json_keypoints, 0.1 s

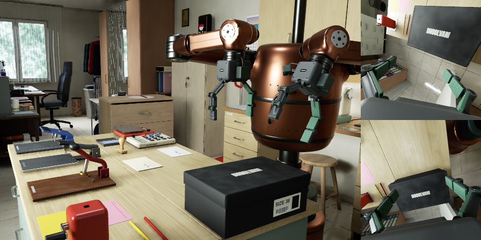R 603 -250 1041, 0 0 -100, -70 71 0, 138. L 767 -90 1042, 35 -36 -86, -61 62 -50, 138. Camera 1605 -182 1212, -96 -23 -18, -23 97 1
{"right": {"points": [603.4, -250.2, 1161.3, 658.8, -306.5, 1041.3, 547.9, -194.0, 1041.4]}, "left": {"points": [724.8, -46.9, 1145.8, 719.2, -41.5, 1002.5, 814.8, -138.6, 1081.7]}}

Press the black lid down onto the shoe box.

{"done": true}
